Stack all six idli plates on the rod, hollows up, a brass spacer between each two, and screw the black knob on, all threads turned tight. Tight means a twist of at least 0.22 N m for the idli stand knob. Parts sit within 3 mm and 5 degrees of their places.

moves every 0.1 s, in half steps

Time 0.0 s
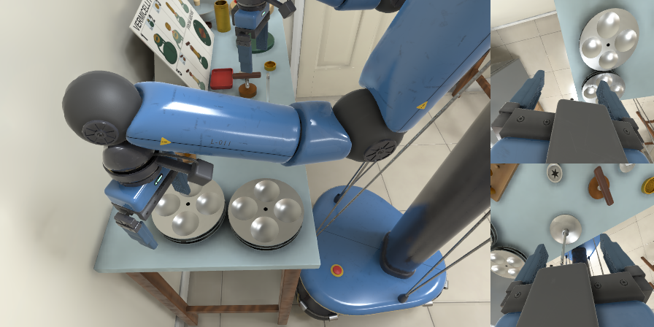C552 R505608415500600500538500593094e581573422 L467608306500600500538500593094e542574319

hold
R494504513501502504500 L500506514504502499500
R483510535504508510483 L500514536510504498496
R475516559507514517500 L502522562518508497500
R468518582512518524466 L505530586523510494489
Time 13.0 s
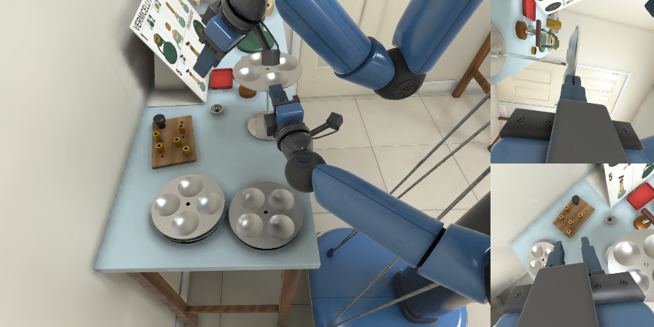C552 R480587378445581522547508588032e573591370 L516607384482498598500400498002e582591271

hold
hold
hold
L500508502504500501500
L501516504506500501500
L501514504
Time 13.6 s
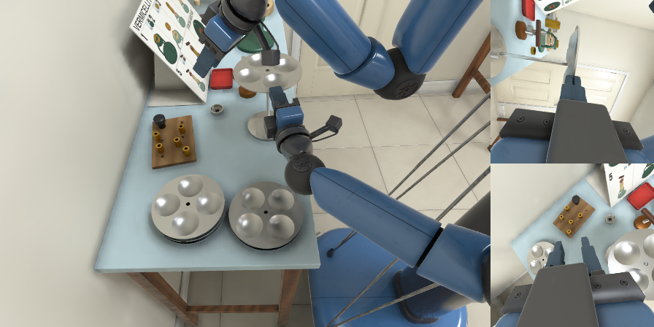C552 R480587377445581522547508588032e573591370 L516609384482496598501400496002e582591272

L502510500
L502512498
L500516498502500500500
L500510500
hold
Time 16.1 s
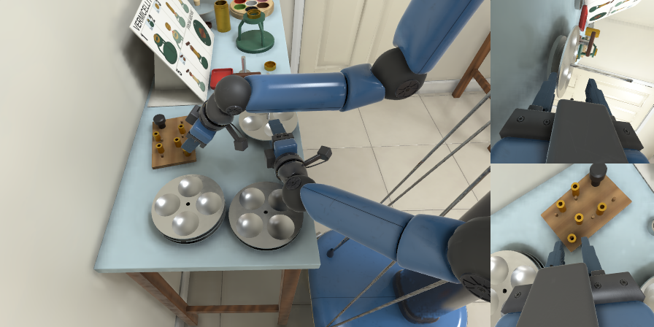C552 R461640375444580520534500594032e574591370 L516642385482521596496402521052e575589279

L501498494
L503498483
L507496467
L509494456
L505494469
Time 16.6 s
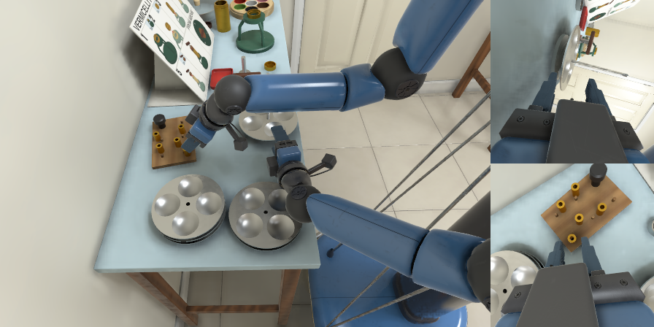C552 R461640375444580520534500594032e574591370 L517642377482522596496402521052e579591274

hold
hold
hold
hold
L502500500
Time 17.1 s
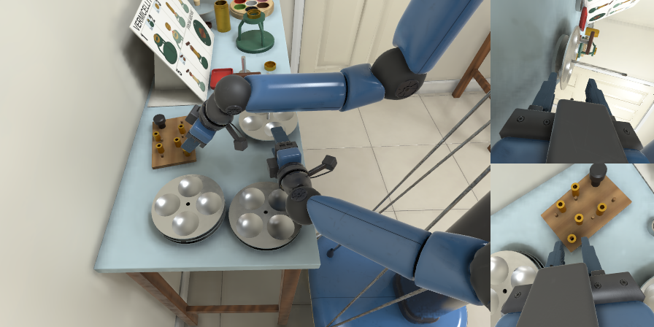C552 R461640375444580520534500594032e574591370 L517641377482522596496402521052e580591273

L502500500
hold
hold
hold
R486518504
R475536508 L500500500
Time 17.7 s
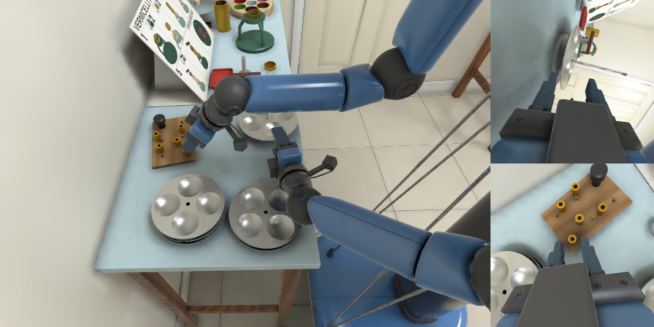C552 R460642375444580520534500594032e572590370 L517642377482521596496402521052e580591273

R475536508
R483524505500500500467
R490512504 L500500500
R496504501
hold
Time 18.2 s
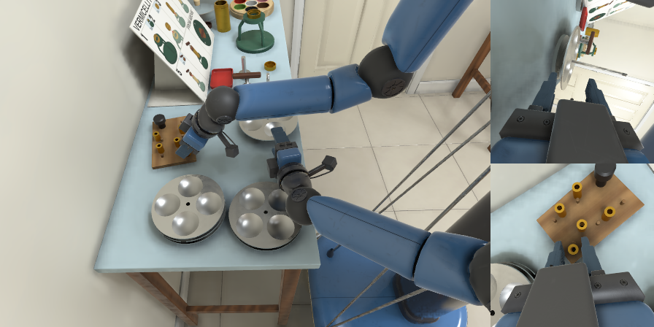C552 R455648377444580520534500594027e567589370 L517642377482521596496402521052e580591273

hold
hold
hold
R500494500
R500486500
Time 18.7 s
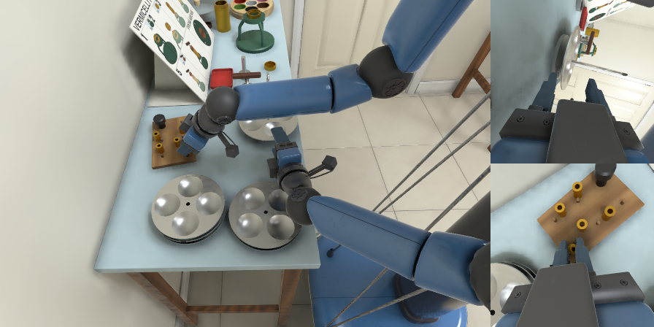C552 R455648377444580520534500594015e568589370 L517642377482521596496402521052e580591273

R502468500
R502452500
R500466500
R500488500
hold
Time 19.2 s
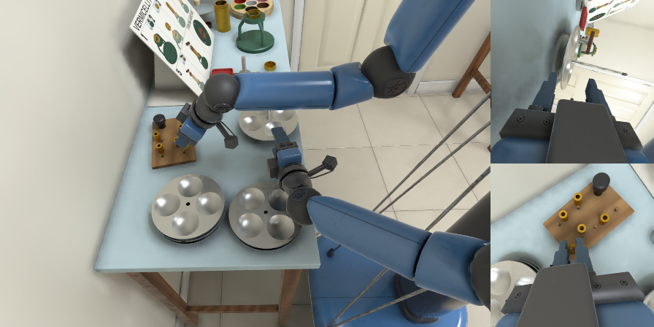C552 R456640377444580520534500594015e568589370 L517642377482521596496402521052e580591273

hold
hold
hold
R516482512501508496500 L501486478496506501500
R535462527503516493500 L499474454492512501500
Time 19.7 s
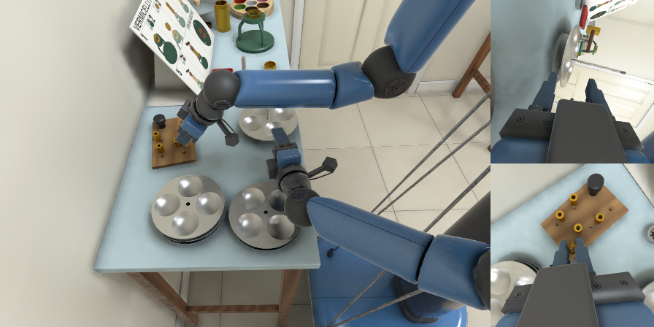C552 R458637379446581523537498593015e569590370 L517640374485523596497403523052e581591272

R553444538502526489500 L490470427488516500500
R566432544504534487500 L483470407486516500500
R572426547504536489500 L478472398488514500500
R574430547505536491500 L476476399490514500503
R576432545505538493500 L474480397490514502500
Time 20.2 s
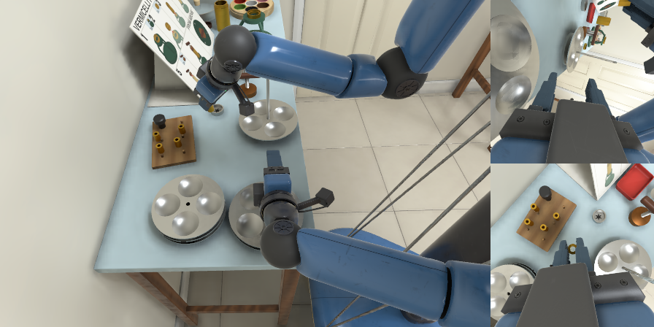C552 R476619391463584540564491577015e574591370 L513632347499535594501406535054e586592265

R577434540505540495500 L470484397490514502500
R581438538506540499500 L470488397488514502500
R582444534504538501500 L469492395488516502500
R586452531503538506500 L469500395488516500500
R585464527504536510500 L470508399486518500500
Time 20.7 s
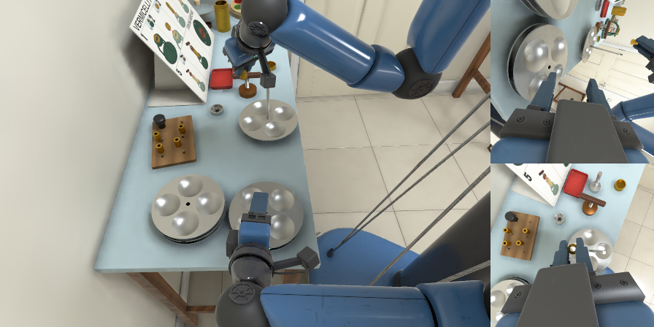C552 R499603401478582553587492549015e581592371 L505631318511545588507411545055e579591264

R576480522502530510500 L477522419486518500500
R561494517500522512500 L485534446488516502500
R542504510502514510500 L492534473490514502500
R527506506501508508500 L499528492492510501500
R512504502 L500516500
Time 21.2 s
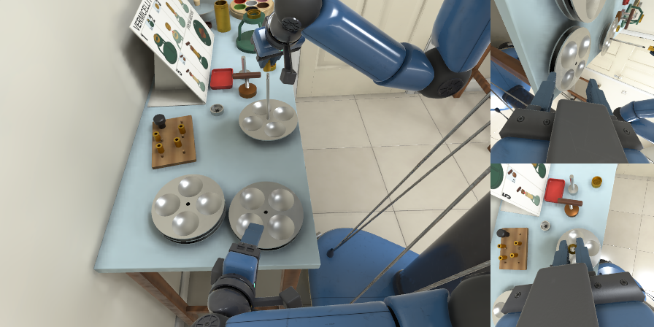C552 R512603404479580557594500535015e595592371 L503639307522553582514415551055e568589262

L500504500
R500500500
hold
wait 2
R502506500
R504512499
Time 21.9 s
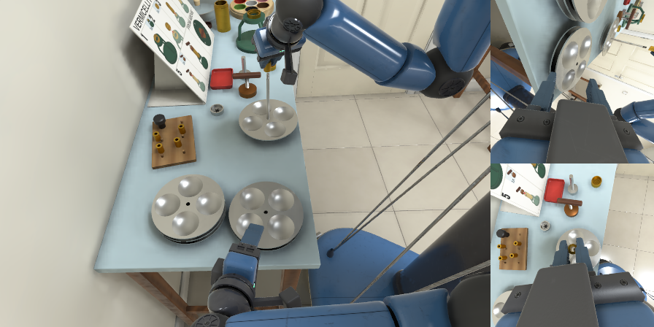C552 R512603404479580557594500535015e596592371 L503639307521553582514415551055e568589262

R502512500
R500510500
R500510500
R500510500
R500506500
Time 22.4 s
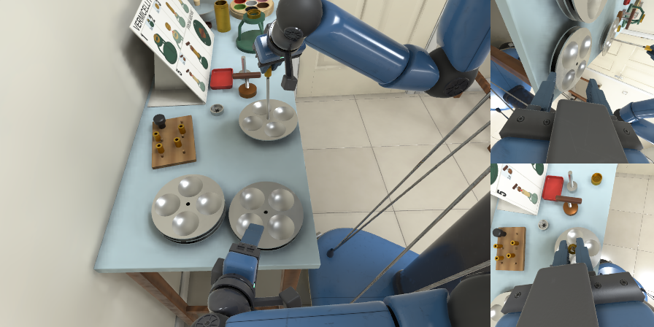C552 R512607404479580557594500535015e598592371 L503639307521553582514415551055e568589262

hold
hold
R502518500 L501514506
R502538500 L502528512
R500556500 L504526514
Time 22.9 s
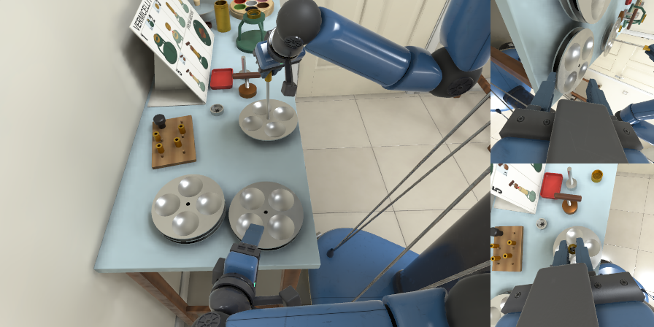C552 R512611404479580557594500535015e600592371 L503642309522553582514415551055e567589263

R500568498 L504518515
R502574500 L504510515
R500574500498498500500 L504502514
R500574498 L506500511
R502572498 L504498510502500500500
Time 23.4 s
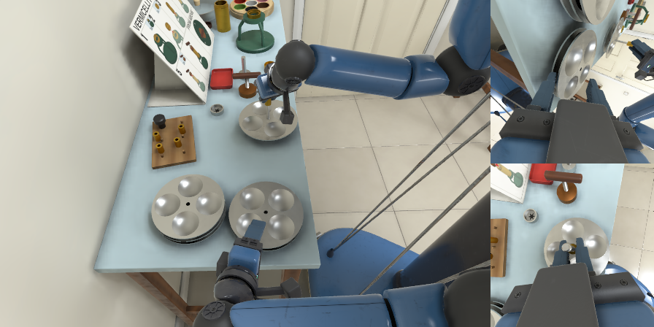C552 R512632404479580556594500535015e604591371 L504645313521553582514415551055e567589263

R502560500 L503490508514500496500
R500544500 L501480508525500492500
R500526498 L501476508531500491500
R500512498500500500517 L501476508531500491500
L501478508531500491500
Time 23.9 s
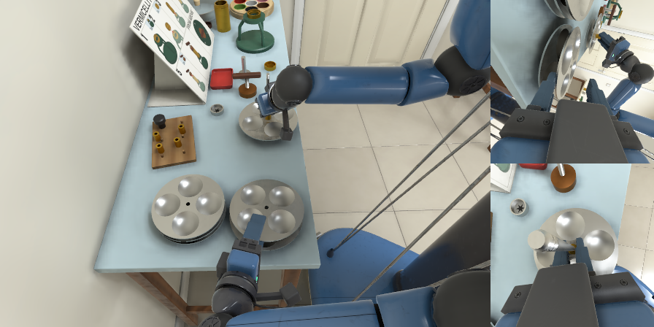C552 R512643404479580556594500535015e604591371 L504640315524533591508405531056e563588263

R500500500 L503480508529500491460
L503486506517500495460
L503494506504500499460
R503492495 L504500510492500503500
R506482489 L504500514486500504460
